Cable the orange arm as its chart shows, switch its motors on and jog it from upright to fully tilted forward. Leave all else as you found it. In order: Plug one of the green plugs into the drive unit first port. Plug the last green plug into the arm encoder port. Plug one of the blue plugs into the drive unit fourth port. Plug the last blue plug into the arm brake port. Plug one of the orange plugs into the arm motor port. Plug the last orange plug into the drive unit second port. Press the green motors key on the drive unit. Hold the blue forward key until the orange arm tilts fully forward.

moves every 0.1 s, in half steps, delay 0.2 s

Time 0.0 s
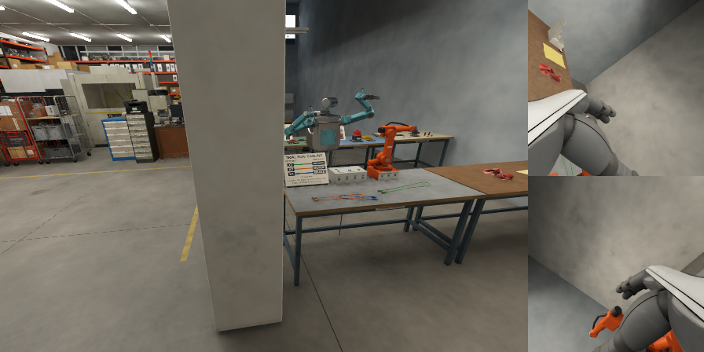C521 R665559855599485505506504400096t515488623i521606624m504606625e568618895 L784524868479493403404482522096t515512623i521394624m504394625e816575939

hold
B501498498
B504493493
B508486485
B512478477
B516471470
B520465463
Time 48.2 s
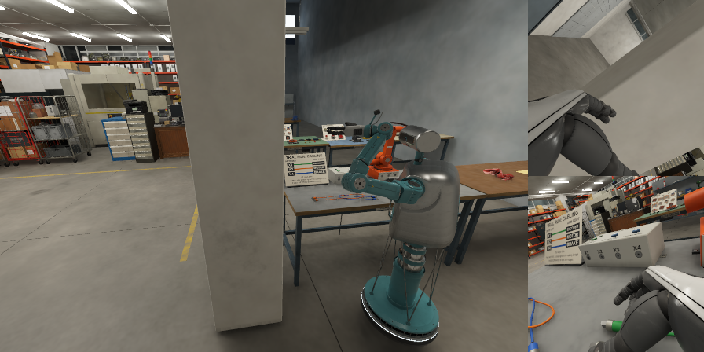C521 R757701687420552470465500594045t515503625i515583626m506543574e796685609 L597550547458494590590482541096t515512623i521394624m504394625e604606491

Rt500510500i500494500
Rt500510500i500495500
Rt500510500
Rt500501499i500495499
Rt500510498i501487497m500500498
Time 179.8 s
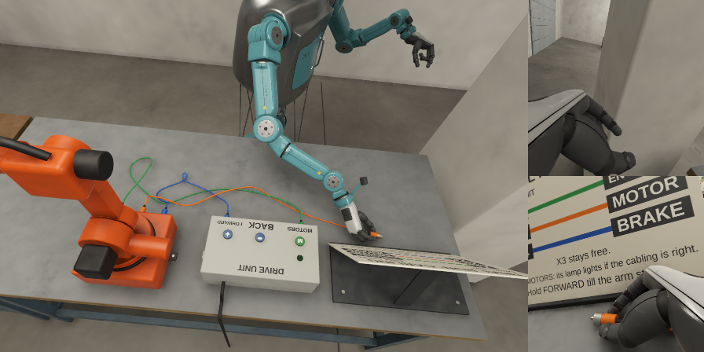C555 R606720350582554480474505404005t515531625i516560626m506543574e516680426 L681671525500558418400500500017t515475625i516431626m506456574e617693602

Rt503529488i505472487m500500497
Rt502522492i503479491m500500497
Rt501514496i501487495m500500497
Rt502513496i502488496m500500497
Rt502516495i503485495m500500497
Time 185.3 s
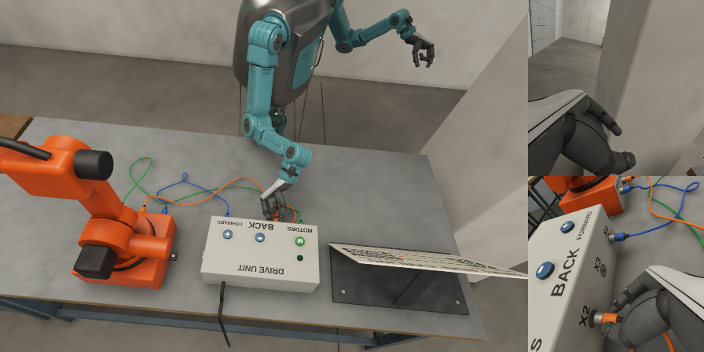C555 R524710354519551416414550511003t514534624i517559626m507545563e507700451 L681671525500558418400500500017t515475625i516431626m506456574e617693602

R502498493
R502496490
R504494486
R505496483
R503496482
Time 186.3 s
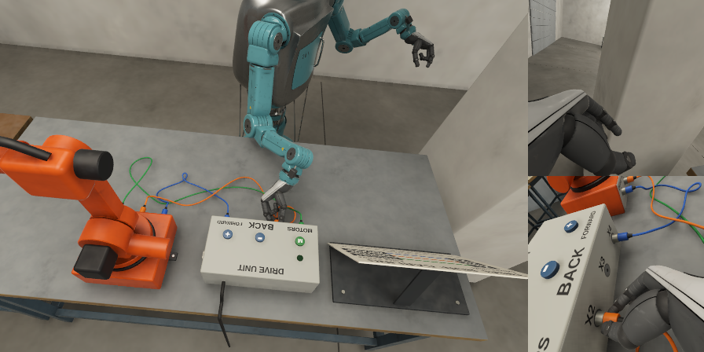C555 R524710352519552417414550511002t514535623i516560626m507545562e508699449 L681671525500557418400500500017t515475625i516431626m506456574e617693602

R504498489
R502498496
R501500502
R500500503
R500500503
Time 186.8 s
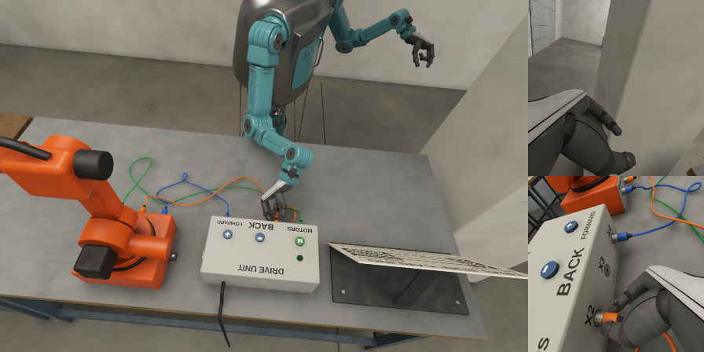C555 R524710353519552417414550511002t514535623i516560626m507545562e508699449 L681671525500558418400500500017t515475625i516431626m506456574e617693602

hold
Rt502519493i504477490
Rt502520493i504476490
Rt502517494i504479492
Rt501515495i503483494
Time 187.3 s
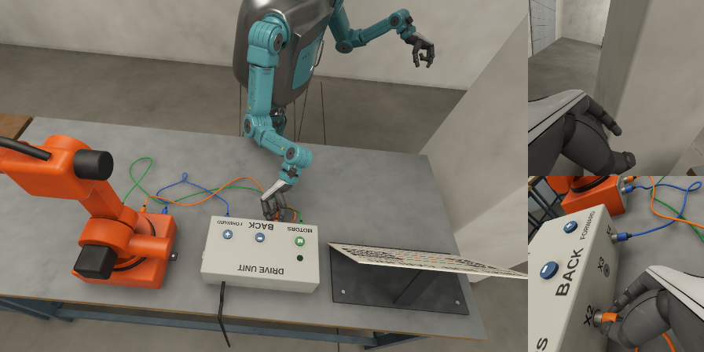C555 R524710353519551416414550511003t515534624i515560626m507545562e507699450 L681671525500558418400500500017t515475625i516431626m506456574e617693602

Rt500505498i501494498
Rt500499500i499500500
Ri500501500
Rt500499500i500502500
Rt500498500
Rt500494500i499505499m500500502
Rt500493500i499508499
Ri499506499m500499507
Ri500503500m500497506
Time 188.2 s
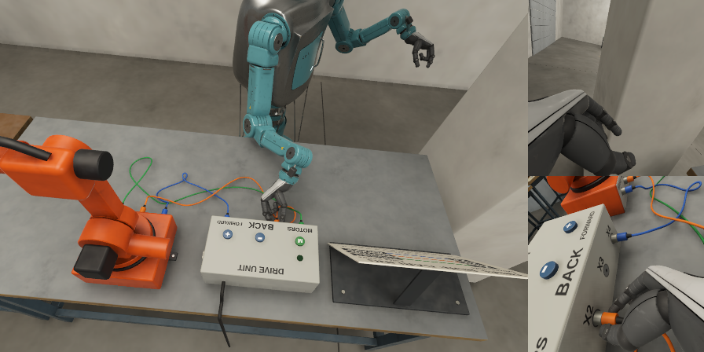C555 R524710353520551416414550510009t515530624i515564626m507545563e507699450 L681671525500558418400500500017t515475625i516431626m506456574e617693602

R498498504m500499506
R494486521m500500505
R490472542i500499500
R490456552500500503500e501512527
R493444555499500506500e515512524
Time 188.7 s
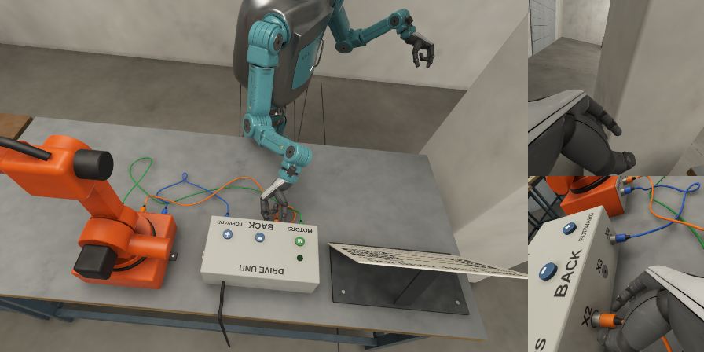C555 R524708355520551416414550510017t515525624i515570625m507543572e507700451 L681671525500558418400500500017t515475625i516431626m506456574e617693602

R494432556500500510500e536510522
R495428553502500512500m499500501e551506518
R498450535e540502511
Rm500500501e518500503
R500498500500500503500
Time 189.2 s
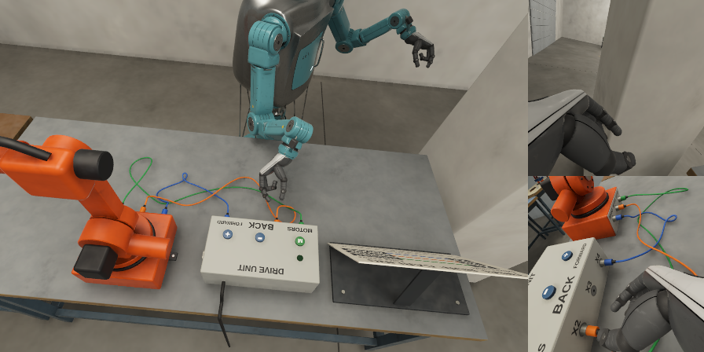C555 R522693369517552416411545510017t515525624i515569625m506543574e512702457 L681671525500558418400500500017t515475625i516431626m506456574e617693602

hold
hold
R508480478501490507500t500503501i500495500e507492477
R517460455503478516500e520482458
R523454443502470522500t500504500i500495500e515476446
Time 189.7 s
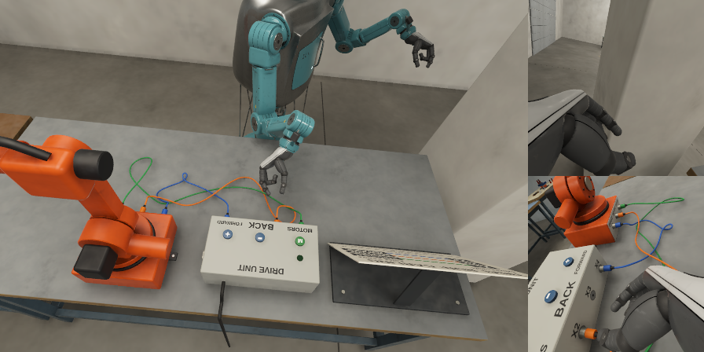C555 R522691371516553417410543510016t515525624i515569625m506543574e514702458 L681671525500558418400500500017t515475625i516431626m506456574e617693602

R523456443501470520500t500505500i500495500e500474446
R524466441501470520500t500505500i500495500
R525474439498470520500t501504500i501495500
R525488439498470520500t500505500i500495500
R525496439496470521500t500505500i501495500
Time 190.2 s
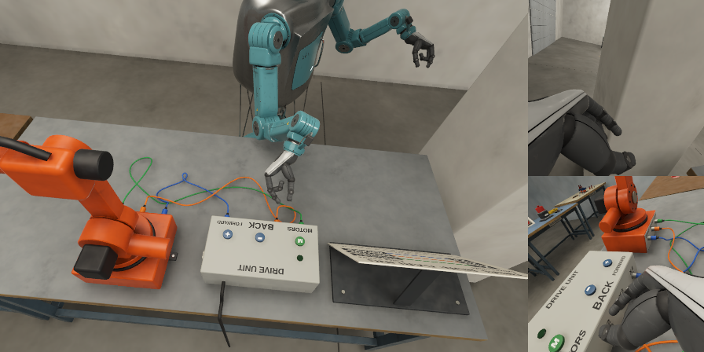C555 R527681357526558423405527489007t515531625i515562626m507543574e516696445 L681671525500558418400500500017t515475625i516431626m506456574e617693602

R526506437495468519500t500505500i501494500
R526512437494468518500t500505500i501494500
R525516439494470518500t500505500i501495500e474482477
R524520444494472518500t500505500e474482480
R517530461494480512500t500504498i500494498
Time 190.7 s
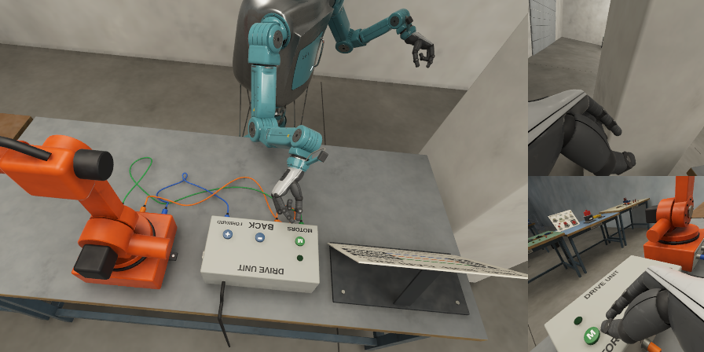C555 R534681341535562430408509462000t515538625i516554626m506543574e512691437 L681671525500558418400500500017t515475625i516431626m506456574e617693602

R509538477497490505500t501513495i502486495m500500497
R505538491t500506498i501492498
R502532499t501504499i501495499m500500497
R500524500t500503499i500498499m500500497
R500518500t501505498
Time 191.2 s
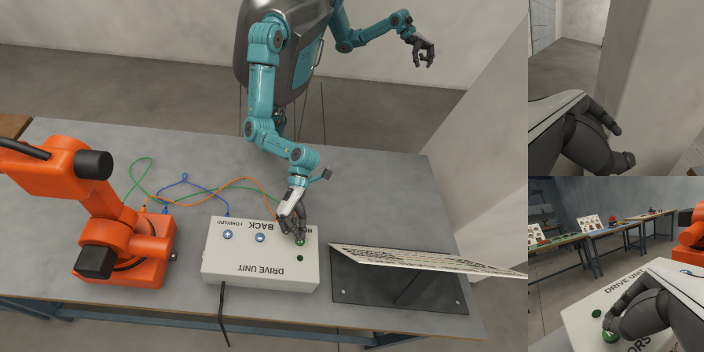C555 R538688332539563433414499449000t515540624i517550625m506543572e508689435 L681671525500558418400500500017t515475625i516431626m506456574e617693602

R500512500i501497499m500500498
R500504500i501496499
R500484500t500514495i503486495
R500462500t501523490i504476489m500501498
R500448500t501517493i502483492m500500497
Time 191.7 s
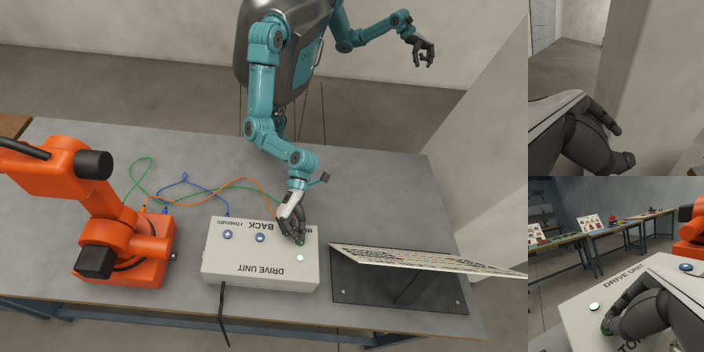C555 R538692332539563433414500449000t516540624i517552626m507543569e508690436 L681671525500558418400500500017t515475625i516431626m506456574e617693602

R500448500t501507497i500492497m500500497e499484480
R500466500t501501499i501499499m500500497
Rm500501498
Rt501501499i500499499m500501500
Rm500500502
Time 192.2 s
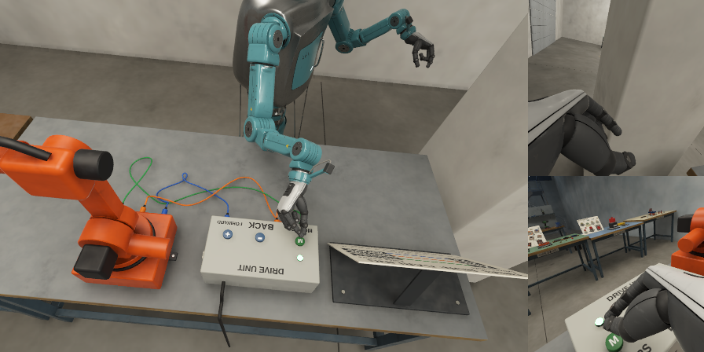C555 R538681332539563433414500449000t514541623i518551626m507544565e509687432 L681671525500558418400500500017t515475625i516431626m506456574e617693602

Rt501502499m500500503
R474502500
R433504503
R399504505
R387504507t500498501i499502501m500499507
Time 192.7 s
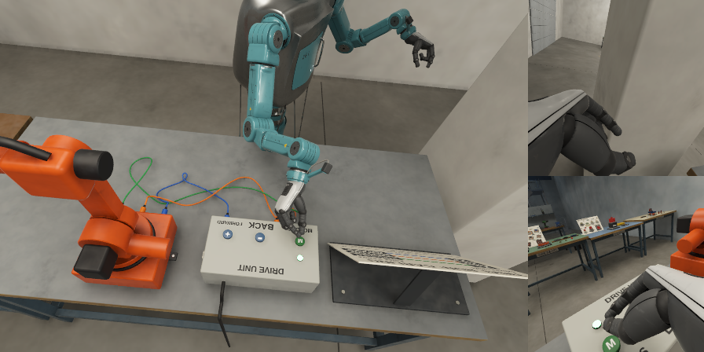C555 R535681332539563433414500449000t514540623i518552625m507544567e508688433 L681671525500558418400499500017t515475625i516431626m506456574e617693602

R387504507e429504527
R390504507
R389504506500500500500t500501501i500499500
R389506506
R403514504t501503500i500498499
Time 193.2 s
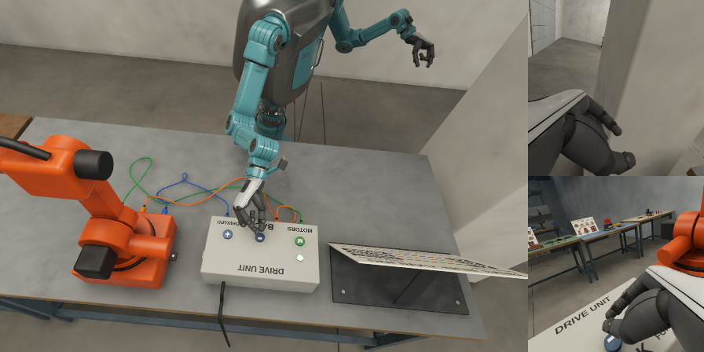C555 R506682334540563433414500449000t514539624i517554626m507543574e491689439 L681671525500558418400500500017t515475625i516431626m506456574e617693602

R429526504500500500500t501504498i501492498e466502525
R458536503t502515494i503482493m500500497
R483536501t502517493i503480492
R496532501t501509496i502490496m500500497
R500526500t501502499i501499499m500500497
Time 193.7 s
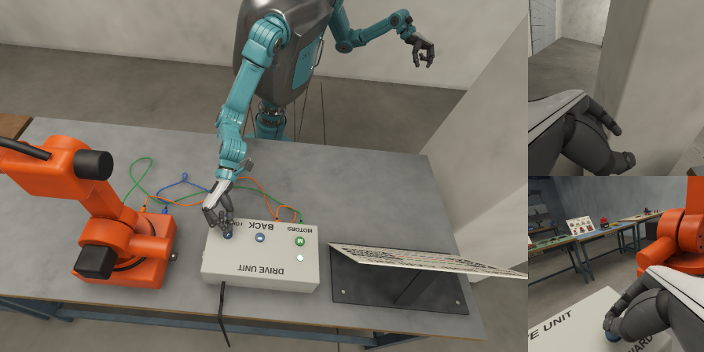C555 R487688335540563433414500448000t514541624i517550625m507544572e481690446 L681671525500558418400500500017t515475625i516431626m506456574e617693602

R500516500t501502499i500501500m500500497
Ri500501500m500500497
R502510499
Rt500513495i502491496m500501500
Rt501522490i504481490m500500499
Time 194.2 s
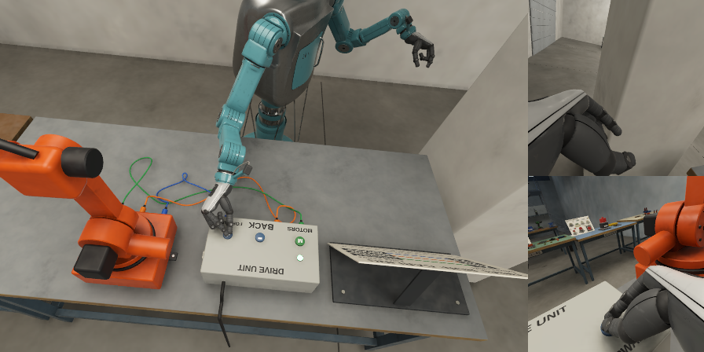C555 R486691336540562433414500449000t516539624i517549625m507544568e482691448 L681671525500558418400500500017t515475625i516431626m506456574e617693602

Rt502526486i505477486m500501498
Rt501518491i504485492m500500497
Rt500509496i503493497m500500497
Rt499500499i502502500m500500497
Rt499499500i502503501m500501498
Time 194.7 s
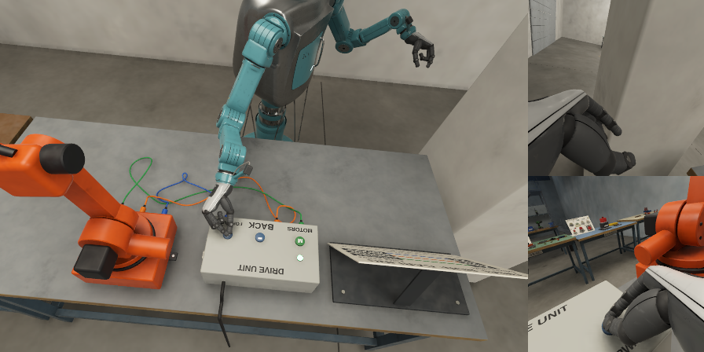C555 R487692335540562433414500448000t516540622i517549624m507544565e482692448 L681671525500558418400499500017t515475625i516431626m506456574e617693602

Rt499503498i501498499m500500501
Rt500514494i502486494m500500503
Rt501523488i504477487m500500502
Rm500500499
Rt500512494i498487493m500500497
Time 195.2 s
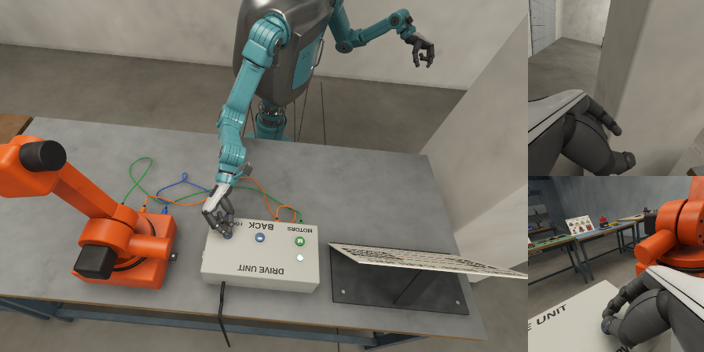C555 R486692335540563433414500449000t517542621i524549624m507544565e482692448 L681671525500558418400500500017t515475625i516431626m506456574e617693602

Rt501503498i503493497
Rt501495501i503501501m500501497
Rt500494502i502503502m500501499
Rm500500502
Rt499504498i501491496m500499505
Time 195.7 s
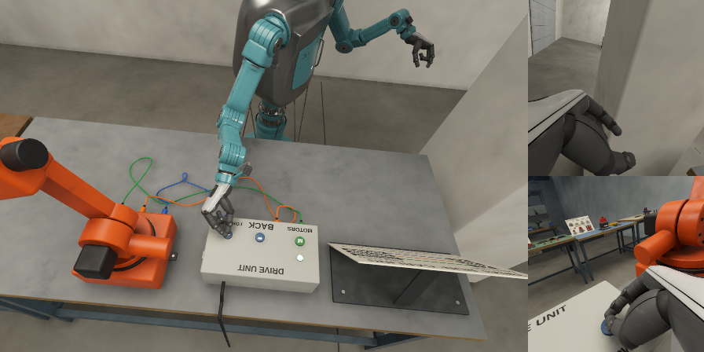C555 R486692335540563433414500449000t515543619i519553625m507545562e482692448 L681671525500558418400500500017t515475625i516431626m506456574e617693602

Rt501516493i504478489m500499504
Rt501520490i504476486m500500501
Rt501516493i505482491m500500497
Rt503519491i507478488
Rt503520492i506477488m500501498
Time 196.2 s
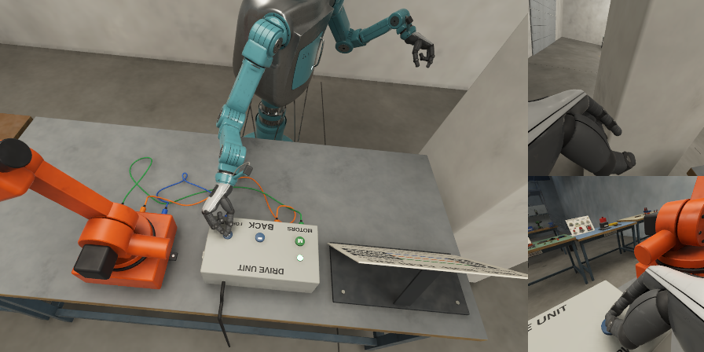C555 R487692335540563433414500449000t514543619i517550624m507545565e482692448 L681671525500558418400500500017t515475625i516431626m506456574e617693602

Rt503521492i506476488
Ri506475487
Rt504521491
Rt504521491i506473486
Rt504522491i506472486
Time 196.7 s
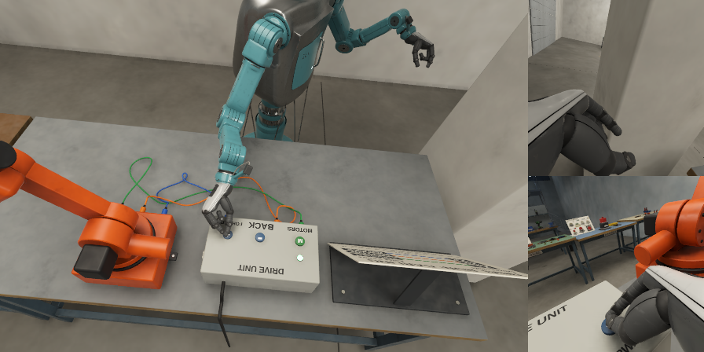C555 R487692336540562433414500449000t514545620i517552625m507545563e482692448 L681671525500558418400500500017t515475625i516431626m506456574e617693602

hold
Rt504522490i506471485
hold
Ri506470485
Rt503515493i505477489m500500498
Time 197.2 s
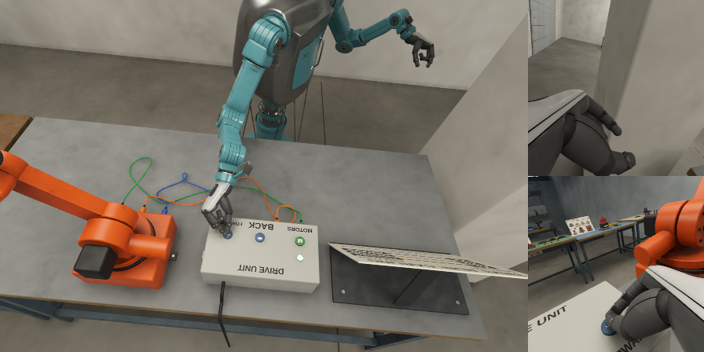C555 R486691336540562433414500449000t514546622i516553626m507546563e482692448 L681671525500558418400500500017t515475625i516431626m506456574e617693602

Rt502507497i503485494m500501497
Rt501499500i502494498
Rt501497500i501497499m500499501
Rm500498504
Rt500502499i501492498m500498506
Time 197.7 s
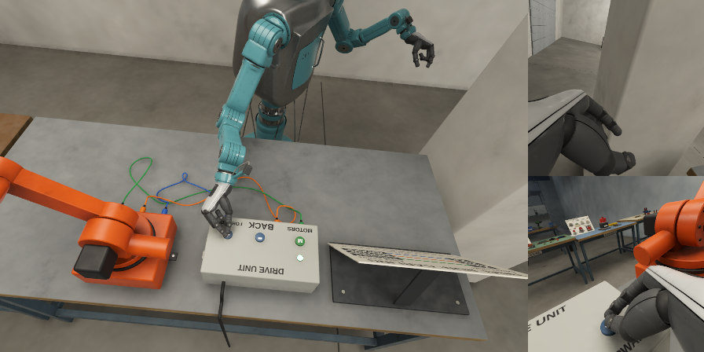C555 R486692336540563433414500449000t515544622i519553626m507546560e482692448 L681671525500558418400500500017t515475625i516431626m506456574e617693602

Rt500512494i502481492
Rt502521489i505473486m500500501
Rt501518490i505476487m500501498
Rt503521489i507475486
Rt503521490i506474486m500501498
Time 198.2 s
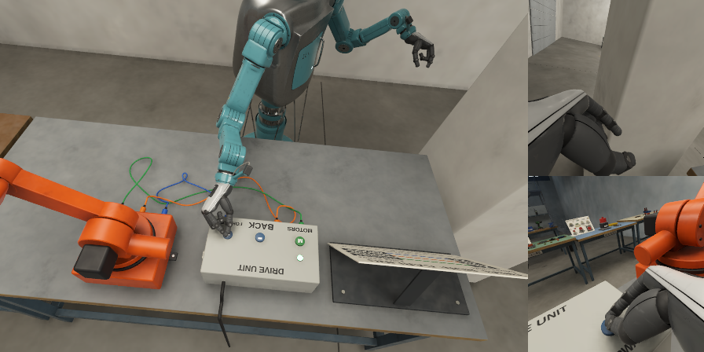C555 R486692335540562433414500449000t515544621i517551625m507544565e482691448 L681671525500558418400500500017t515475625i516431626m506456574e617693602

hold
Ri506473486m500500499
R500504500t503520492i506473487
R501478504500500500500t502507499i503487495m500499502
R502448512t501478506i499523503m500498507
R502432524500496500500t498447502i498550499m500499507e479488496
R500436538500490500500t500448501i497547499m500500506e472490507
R499454552499480498500t501464496i499531495m500500506e466498528
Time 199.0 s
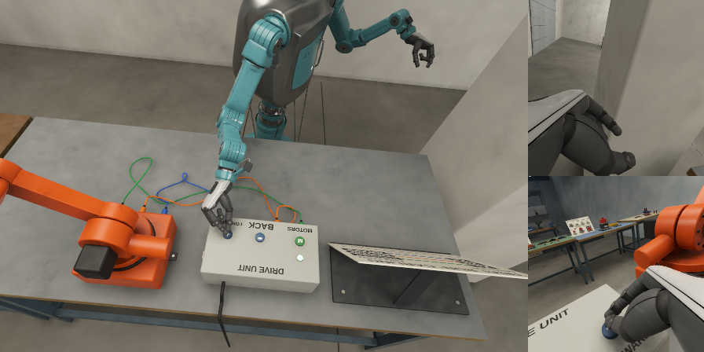C555 R487687336540562433414500449000t515542623i518555626m507544566e481691447 L681671525500558418400500500017t515475625i516431626m506456574e617693602

R501468564499470498500t502486497
R502478573499464498500
R502480578499462498500
R502482581499462498500
R501482584499462498500
